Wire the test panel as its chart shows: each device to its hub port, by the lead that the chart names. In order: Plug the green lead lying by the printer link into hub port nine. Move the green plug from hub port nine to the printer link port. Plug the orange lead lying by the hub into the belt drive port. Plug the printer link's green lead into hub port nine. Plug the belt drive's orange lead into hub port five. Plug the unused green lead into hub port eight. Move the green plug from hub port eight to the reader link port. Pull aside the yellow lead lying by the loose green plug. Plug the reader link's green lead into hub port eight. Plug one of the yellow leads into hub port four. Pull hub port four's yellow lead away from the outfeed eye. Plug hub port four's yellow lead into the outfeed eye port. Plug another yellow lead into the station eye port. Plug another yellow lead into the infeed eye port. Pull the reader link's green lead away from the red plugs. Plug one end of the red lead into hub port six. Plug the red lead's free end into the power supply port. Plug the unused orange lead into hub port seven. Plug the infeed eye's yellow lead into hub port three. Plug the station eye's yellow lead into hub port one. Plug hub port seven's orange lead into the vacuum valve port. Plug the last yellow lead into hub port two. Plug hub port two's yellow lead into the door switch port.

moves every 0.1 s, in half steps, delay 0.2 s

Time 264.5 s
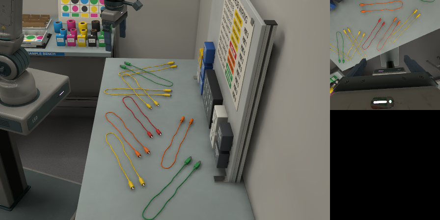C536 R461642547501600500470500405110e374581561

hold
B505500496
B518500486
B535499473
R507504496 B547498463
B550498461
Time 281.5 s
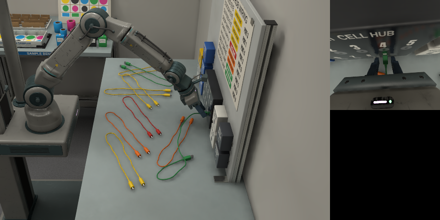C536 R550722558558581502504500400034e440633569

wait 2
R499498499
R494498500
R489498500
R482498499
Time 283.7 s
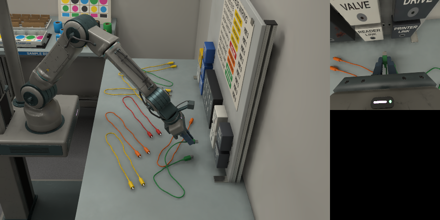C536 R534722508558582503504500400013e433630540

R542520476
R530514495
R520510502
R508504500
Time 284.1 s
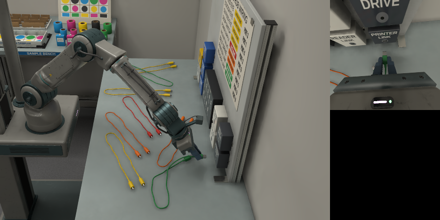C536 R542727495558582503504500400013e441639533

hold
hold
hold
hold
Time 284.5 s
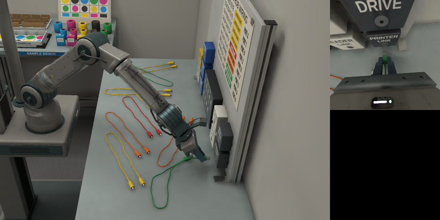C536 R545728495558581502504500400013e443641533

R507494498
R514490497
R520490497501498501500
R518494498
R516496498
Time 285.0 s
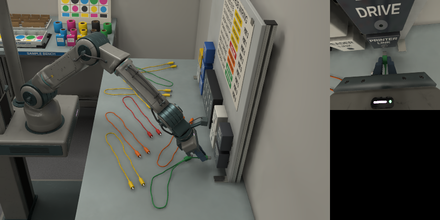C536 R546727495558581502504500400013e444641533

R511498500
R510498501
R510500501
R511500500
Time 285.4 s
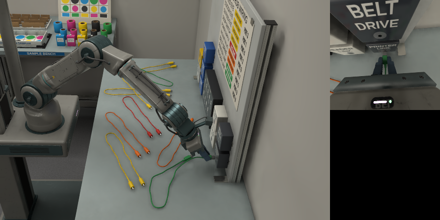C536 R549726495557582503505501400013e446644533

R513500498
R511500500
hold
R504500498
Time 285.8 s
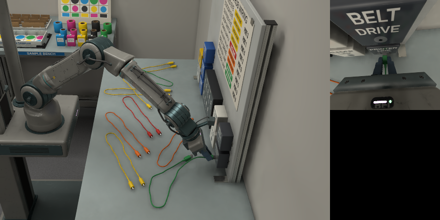C536 R551726495557582504505501400013e447645533

hold
hold
R514502500
R521504501
R524504501
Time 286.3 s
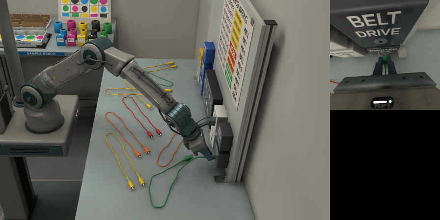C536 R551726495557582504505501400013e448645533

R524504501
hold
R516504501
R507502501
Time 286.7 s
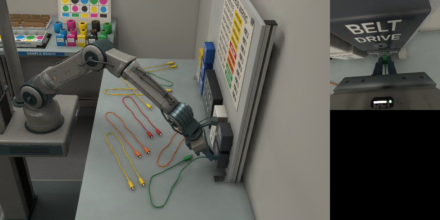C536 R553726495557582504505501400013e449647533

R499500501
R496500502
hold
hold
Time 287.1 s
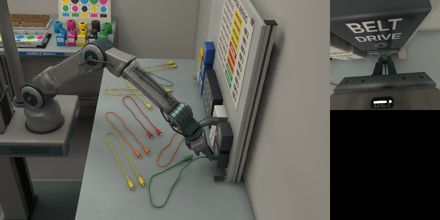C536 R553726495557582503505501400013e448646534

R497500500500500500512
hold
hold
hold
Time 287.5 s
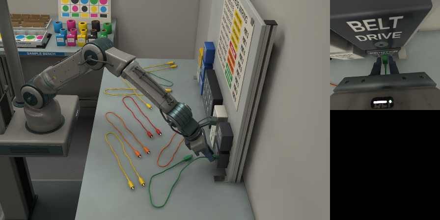C536 R553726495558581503504500400025e448646534

R499498499
R493492499
R482482499
R465464499500498500500
R448448505500496500500
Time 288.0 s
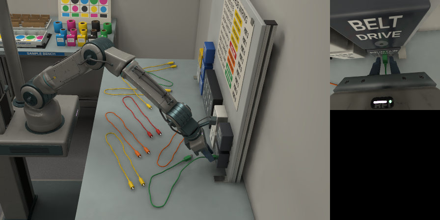C536 R552725495558582503505500400025e447645534

R427444527500484500500
R415450557501472501503
R419468591501454501500
R433484619501442501500e448458517
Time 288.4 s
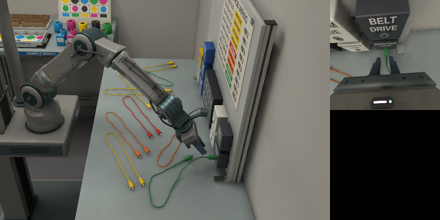C536 R542717497558581505509500400025e438636535

R457494638500432500500e472476518
R478494648500430500500
R498496650501428501500
R513496648501428501503
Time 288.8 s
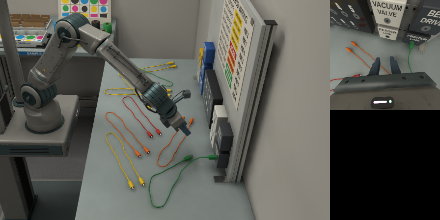C536 R528712518552582525544500410028e427626538

R536502639501432501500
R552510625500440500500
R550540592500452500500
R537564560500464500500
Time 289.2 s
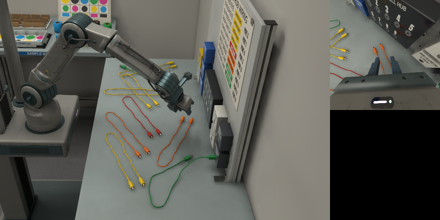C536 R530711548533582547581500442031e432629540

R518570528501478499500
R507560513501488499500
R500540503
R500524500500498500500
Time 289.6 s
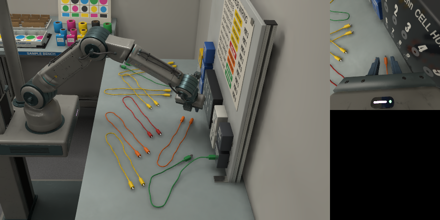C536 R538722562519582554594500466031e446641541

R499510499
R499504499
hold
hold
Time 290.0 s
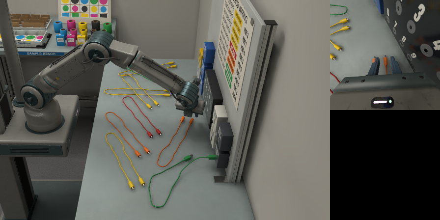C536 R538728563518582555595500469031e448644540

hold
R500512500500500500497
R500526500503500500500
R500536500
R500534500
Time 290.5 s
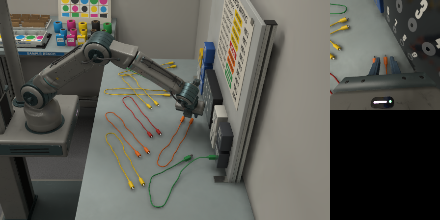C536 R538729562518582555595500469028e448644540

R499526501
R500520500
R500512500
R500506500500500500472
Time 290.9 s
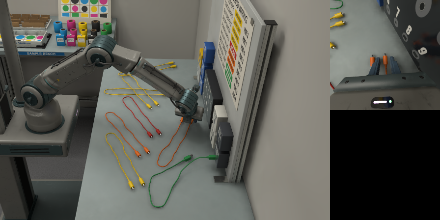C536 R538736563518581555595500469028e450647538

hold
hold
hold
hold
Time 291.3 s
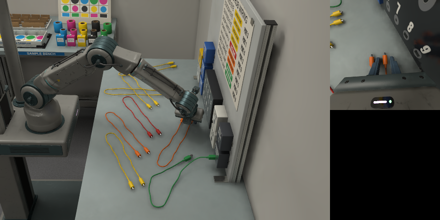C536 R538737562518581556595500469028e451647538

hold
R500498500
R500490500
R499476499
R497454500500502500500
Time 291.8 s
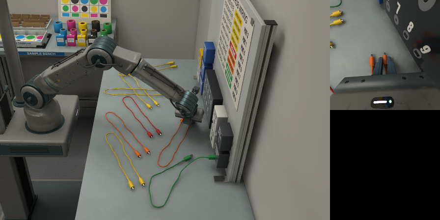C536 R538737562518581555595500469012e451647538

R499432499500506500500e476468519
R497406497499508501500
R497386492499510501500
R495376479496516502500
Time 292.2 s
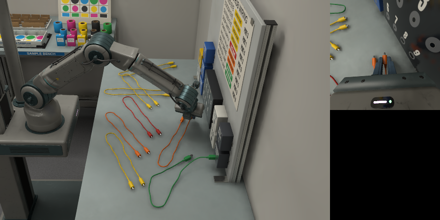C536 R538728562519581555594500467012e448643539

R493378461492526503500
R490400430486538509500
R488428397482550513500
R486470370482560516500
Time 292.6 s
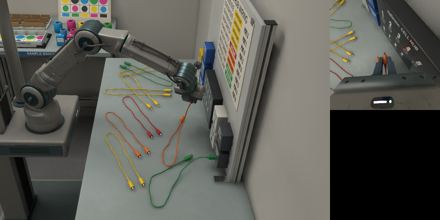C536 R537705558524583550590500456012e439634543

R487496360485564513500
R485512356492566506500
R487514355500566497500
R492516357507566484500
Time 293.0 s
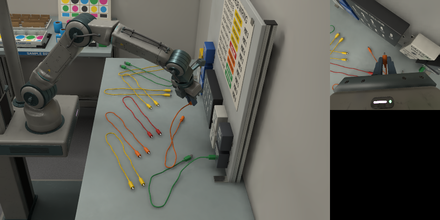C536 R534696534532590529566501425012e433629544

R504520366508562477500
R526528395504552479500
R546534428501538484500
R557534466498524490500
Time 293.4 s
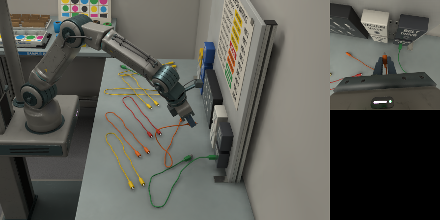C536 R533699505549586513526501403012e430628539

R552526489500512494500
R537516502500504497500
R521510504
R508504500
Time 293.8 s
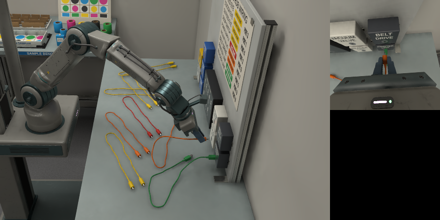C536 R543705495557582504506500400012e436634536

R503500500500500500500
hold
hold
hold
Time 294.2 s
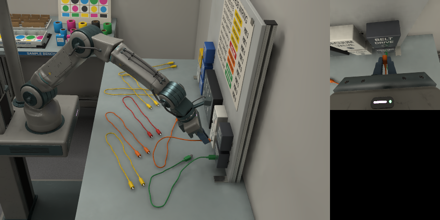C536 R545706495557582503505500400012e439636536

hold
R508498500499502499500
R516494498
R518494498
R518494498501502499500
